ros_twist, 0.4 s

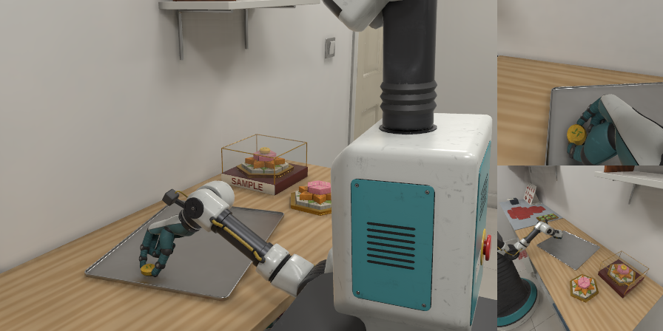R 589 -179 20, 16 48 -86, 95 -32 0, 19, tips 15 22 125, 15 70 126, 7 44 74, -9 40 66, -21 39 60. Base. Camera -116 653 610, 45 -84 -32, -88 -47 -2

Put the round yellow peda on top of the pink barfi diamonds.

twist: {linear: {x: -0.002, y: -0.001, z: 0.034}, angular: {x: 0.00, y: 0.00, z: 0.00}}
gripper: {position: 0.004}
thumb: {thumb_x: 0.002, thumb_y: 0.012, thumb_z: -0.005}
index: {index_x: 0.002, index_y: -0.008, index_z: -0.005}
middle: {middle_x: 0.000, middle_y: 0.000, middle_z: -0.011}
ring: {ring_x: 0.000, ring_y: 0.000, ring_z: -0.011}
little: {little_x: 0.003, little_y: -0.001, little_z: -0.009}
cmd_vel: {linear: {x: 0.000, y: 0.000}, angular: {z: 0.000}}
